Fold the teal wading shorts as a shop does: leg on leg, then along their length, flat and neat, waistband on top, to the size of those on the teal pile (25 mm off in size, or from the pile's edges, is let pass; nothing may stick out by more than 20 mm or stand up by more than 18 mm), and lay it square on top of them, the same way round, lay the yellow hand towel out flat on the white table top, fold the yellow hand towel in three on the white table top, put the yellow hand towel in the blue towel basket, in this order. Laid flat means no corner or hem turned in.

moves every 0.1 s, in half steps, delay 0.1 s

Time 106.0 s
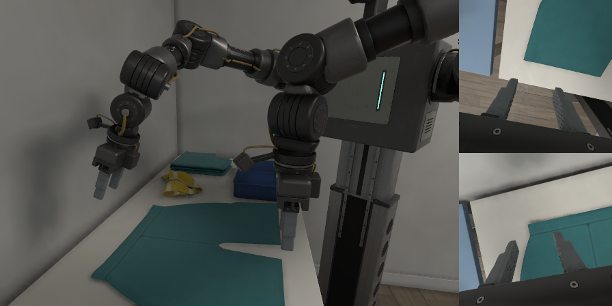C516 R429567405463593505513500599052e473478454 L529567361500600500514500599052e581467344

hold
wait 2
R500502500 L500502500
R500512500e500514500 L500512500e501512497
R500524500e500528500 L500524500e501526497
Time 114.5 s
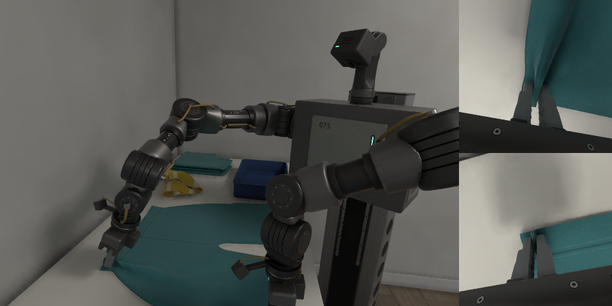C516 R425621409462592505513500599006e470530457 L530622366500600500513500599010e577520344

hold
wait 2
R498500501 L500500500
R499496503 L501494502
R499488503 L501484502
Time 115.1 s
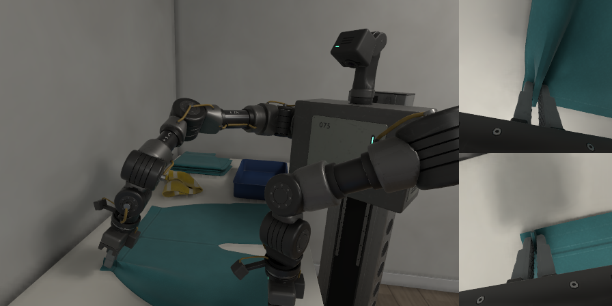C516 R425621409462593505513500599006e470530457 L530622366500600500513500599010e577520345

R499480503 L503474501
R499476504 L503468501
R499474504 L501468504
R499474503 L499468504
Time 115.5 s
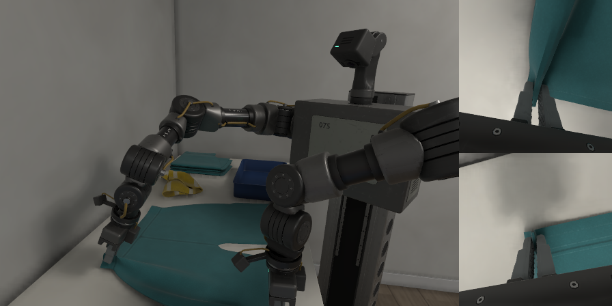C516 R425618410462593505513500599006e469528458 L530617367500600500513500599010e578517345

R499476503 L501470502
R501482502 L500476500
R501486502 L501482502
hold
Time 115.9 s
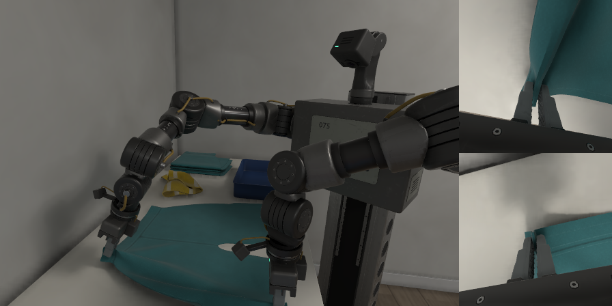C516 R425613410462592505513500599006e469525459 L530612367500600500513500599010e579513345

hold
hold
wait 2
R501494504498500501500 L502492506
R501488510496500501500 L502484512502500499500e502482506
